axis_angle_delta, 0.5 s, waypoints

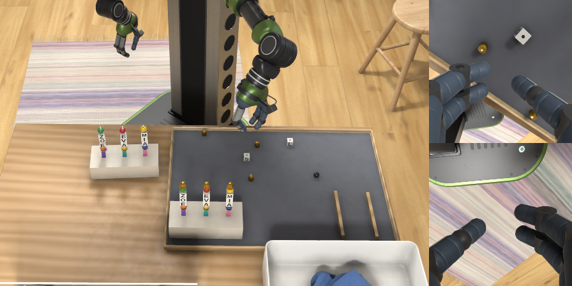R 73 -198 641, 0 -1 -100, 100 0 0, 27, tips 0 -23 145, 12 22 147, -12 22 147. L 336 536 919, 0 0 -100, 96 -28 0, 20, tips 0 19 146, 12 -18 147, -12 -19 147. Base. Camera 1330 1181 2102, -54 -42 -73, -63 78 2

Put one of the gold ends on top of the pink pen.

right position: 0.0 0.0 0.0; gripper: 2.7; thumb: 0.0 0.0 0.0; index: 0.0 0.0 0.0; middle: 0.0 0.0 0.0
left position: -2.1 1.7 -2.8; rotation: 0.10 0.41 -0.91 0.8; gripper: 2.1; thumb: 0.0 0.0 0.0; index: 0.0 0.0 0.0; middle: 0.0 0.0 0.0
base: 0.0 0.0 0.0
